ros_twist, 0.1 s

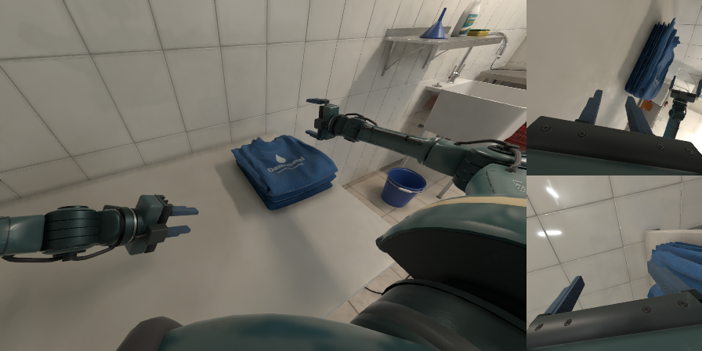R 643 -531 1001, 99 0 -17, -17 0 -99, 110. L 442 -10 914, 26 -72 -64, 21 -61 77, 41. Base. Head -28 40. Camera 104 -40 1297, 68 -36 -64, -47 -88 0

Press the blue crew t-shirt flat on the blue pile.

right_twist: {linear: {x: -0.051, y: 0.001, z: -0.012}, angular: {x: 0.00, y: 0.00, z: 0.00}}
right_gripper: {position: 0.110}
left_twist: {linear: {x: 0.000, y: 0.000, z: 0.000}, angular: {x: 0.00, y: 0.00, z: 0.00}}
left_gripper: {position: 0.041}
cmd_vel: {linear: {x: 0.000, y: 0.000}, angular: {z: 0.00}}
head: {pan: 0.00, tilt: 0.00}
